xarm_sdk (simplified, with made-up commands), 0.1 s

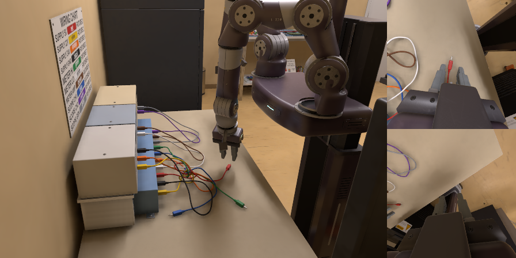R 170 -413 962, 3 17 -98, -48 -86 -16, 30. L 261 15 863, -18 -25 -95, -83 56 1, 30. Base. Camera 551 933 1415, -15 -89 -43, -99 16 1
right.set_servo_cartesian([169.9, -413.3, 962.2, -170.6, 3.5, -28.3])
right.set_gripper_position(270)
left.set_servo_cartesian([260.6, 14.6, 862.6, 179.4, -18.0, -123.8])
left.set_gripper_position(270)
base.move(0.0, 0.0, 0.0)

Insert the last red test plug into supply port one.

right.set_servo_cartesian([169.8, -413.4, 962.1, -170.5, 3.4, -28.3])
left.set_servo_cartesian([260.1, 13.9, 855.1, 179.7, -18.0, -123.7])
base.move(0.2, 0.0, 0.0)
